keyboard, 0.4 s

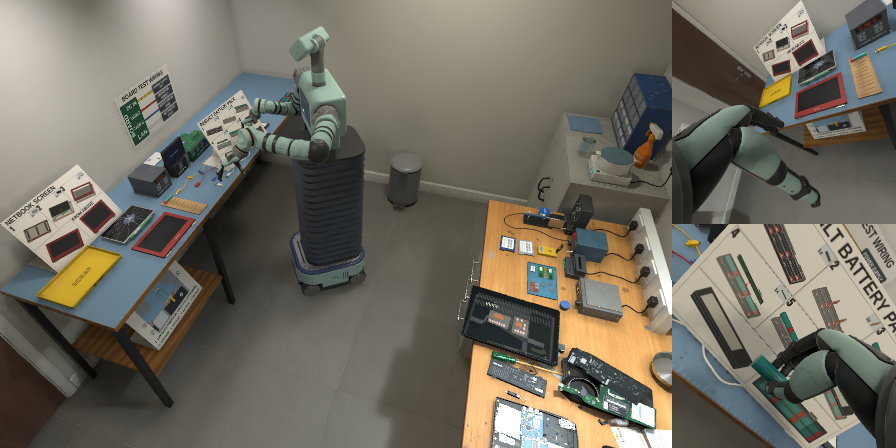R -520 1276 2068, 0 100 0, -94 0 33, 14, tips 13 24 105, 20 51 106, 6 51 104. L -455 1070 1400, 0 100 0, 96 0 29, 81, tips 13 10 103, 18 -89 104, 3 -89 105. Base. Camera 1413, -1 70 72, 100 2 0

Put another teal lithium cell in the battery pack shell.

R> x14 L> a1 w1 B -74 -107 0.1
